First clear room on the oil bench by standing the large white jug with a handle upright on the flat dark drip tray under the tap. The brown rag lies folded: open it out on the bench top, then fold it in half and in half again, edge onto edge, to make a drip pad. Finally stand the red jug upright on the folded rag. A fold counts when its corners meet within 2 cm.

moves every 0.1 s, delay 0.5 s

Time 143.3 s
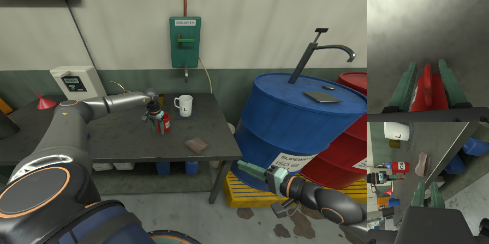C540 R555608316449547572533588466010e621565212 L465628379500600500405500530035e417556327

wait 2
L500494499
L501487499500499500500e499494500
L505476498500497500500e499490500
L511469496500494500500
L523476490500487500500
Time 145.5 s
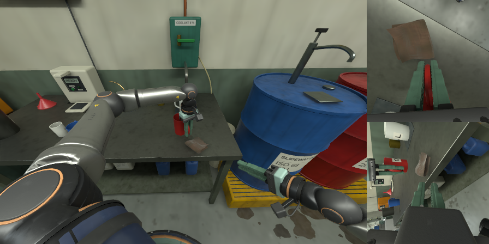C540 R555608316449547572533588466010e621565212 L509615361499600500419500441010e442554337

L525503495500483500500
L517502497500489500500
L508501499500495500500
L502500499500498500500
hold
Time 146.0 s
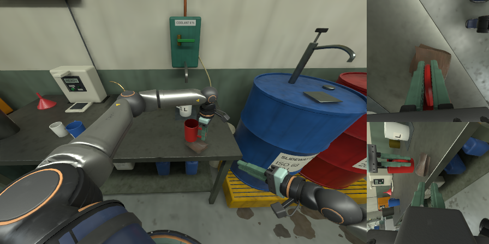C540 R555608316449547572533588466010e621565212 L529616357500600500453500412010e459554338

hold
L501503501
L502506502
L502509501
L502510501
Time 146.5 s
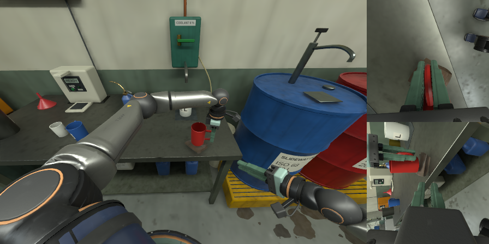C540 R555608316449547572533588466010e621565212 L537617355500600500470500404010e467555337

L502510500
L502509498
L502509498
L501509498
L500507499
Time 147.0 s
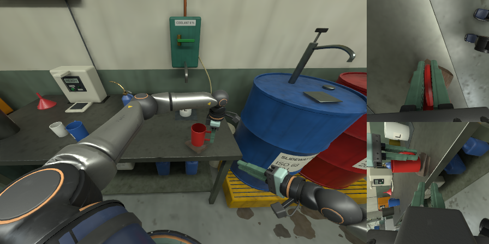C540 R555608316449547572533588466010e621565212 L537620356500600500471500404010e468556336

L500504499
L500502500
L500501500
hold
hold
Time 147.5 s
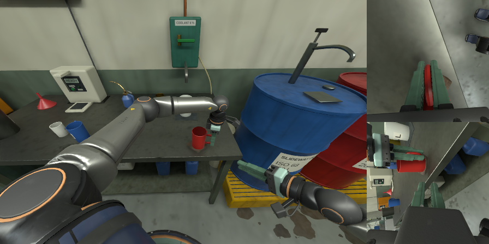C540 R555608316449547572533588466010e621565212 L538625355500600500470500404010e469558336

L500501500500500500510
hold
hold
hold
L500500500500500500522
hold
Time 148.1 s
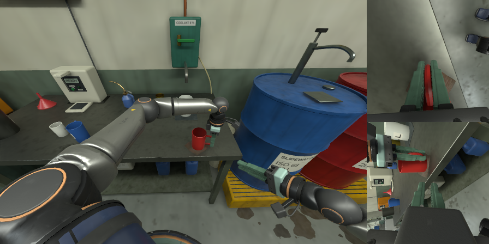C540 R555608316449547572533588466010e621565212 L538626355500600500470500404010e469559336

hold
hold
L501498500
L501493500
L501485500
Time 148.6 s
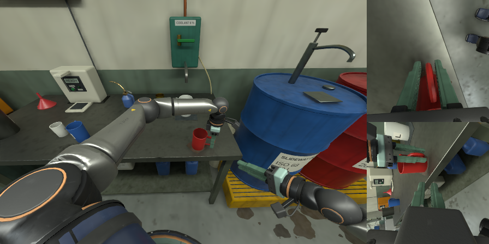C540 R555608316449547572533588466010e621565212 L538626355500600500470500404029e469559336

L501475499
L502469499500500500503
L503465499
L505464498499500500503
L508467498
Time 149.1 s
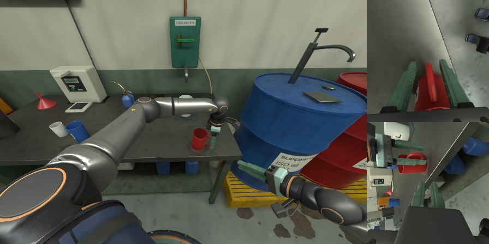C540 R555608316449547572533588466010e621565212 L539625355500600500470500404042e469558336

L508474498
L506483498
L503491499
L502496499
hold
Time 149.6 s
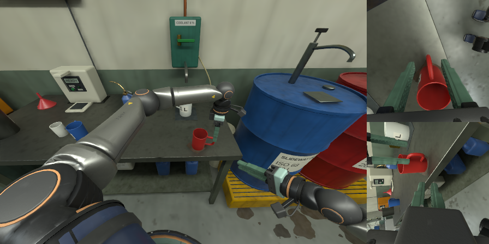C540 R555608316449547572533588466010e621565212 L540609354500600500471500404048e470551336

L500500500
hold
R500500500500500500516 L500498500500500500508
L501492500
R500500500500500500528 L504483499500500500521
